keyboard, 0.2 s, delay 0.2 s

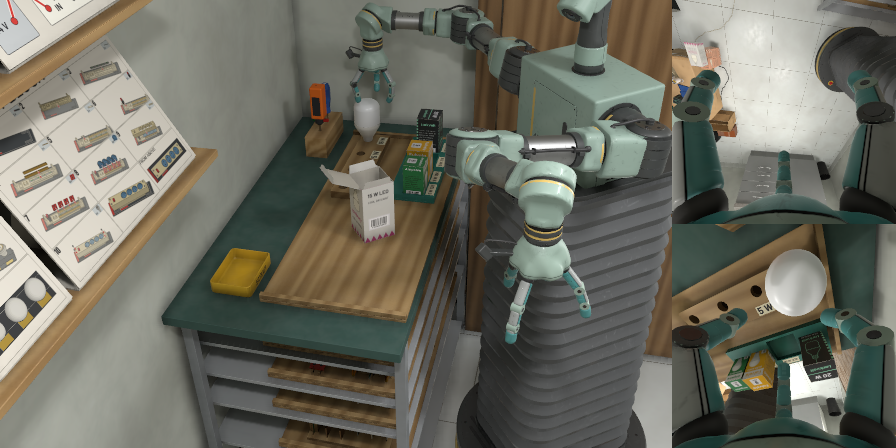R 53 1033 2194, 0 100 -2, 93 1 36, 91, tips 0 -54 146, 46 27 146, -46 27 146. L 280 884 1006, 0 100 0, -36 0 93, 142, tips 0 82 147, 71 -41 147, -71 -41 147. Base. Camera 1241, -4 57 82, 100 6 0

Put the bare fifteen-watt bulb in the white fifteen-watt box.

R> a1 f1 w2
